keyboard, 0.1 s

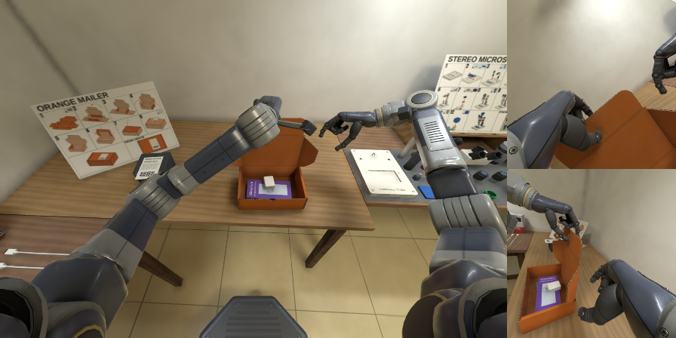R 258 391 478, -51 84 -18, -70 -29 66, 35, tips 15 12 125, 15 81 126, 6 43 74, -10 40 66, -21 39 59. L 62 329 489, 10 87 49, -17 50 -85, 15, tips 15 -26 125, 15 -68 126, 7 -43 74, -9 -40 66, -21 -39 59. Base. Head 0 48. Camera 1359, 0 75 67, 100 0 0

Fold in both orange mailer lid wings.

R> x1 L> x2 thumb 0 -3 0 index 0 2 0
